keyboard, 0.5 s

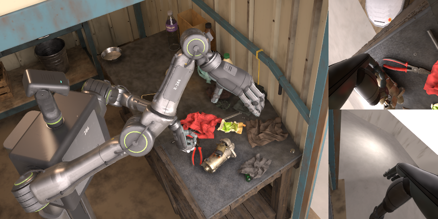R 110 886 913, 0 100 0, 94 0 -33, 114, tips 18 -13 147, 25 124 148, 5 125 149, -15 125 145, -33 123 122. L -37 1616 1386, 81 56 16, 32 -66 68, 0, tips 21 -44 128, 23 -64 130, 8 -54 75, -12 -51 67, -26 -50 61. Camera 1727, -9 70 71, 99 13 0

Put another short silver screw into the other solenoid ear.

L> d31 r2 s14 i12 e15 l6
